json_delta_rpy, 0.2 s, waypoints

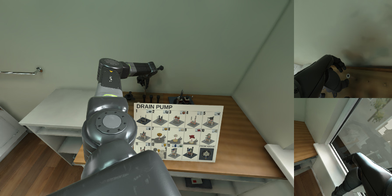R 442 -211 1308, 0 0 -100, 100 0 0, 96, tips 15 -12 123, 21 106 124, 4 106 125, -13 107 122, -28 104 102. L 331 778 953, 1 0 -100, 12 -99 0, 29, tips 15 -25 124, 23 -69 125, 6 -69 125, -10 -40 66, -21 -40 59. Base. Head 65 41. Camera 27 79 1486, 32 69 -65, 91 -42 0

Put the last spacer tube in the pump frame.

{"right": {"position": {"x": -0.2, "y": 0.2, "z": 0.1}, "rotation": {"roll": 0.0, "pitch": -0.1, "yaw": 0.0}}, "left": {"position": {"x": -0.1, "y": 0.1, "z": -21.9}, "thumb": {"thumb_x": 0.1, "thumb_y": 0.1, "thumb_z": 0.0}, "index": {"index_x": 0.0, "index_y": 0.1, "index_z": 0.0}, "middle": {"middle_x": 0.0, "middle_y": -0.7, "middle_z": 0.0}, "ring": {"ring_x": -0.1, "ring_y": 0.0, "ring_z": 0.1}, "little": {"little_x": -0.5, "little_y": 0.0, "little_z": -0.6}}, "base": {"forward": 0.0, "left": 0.1, "turn_left": 0.0}}
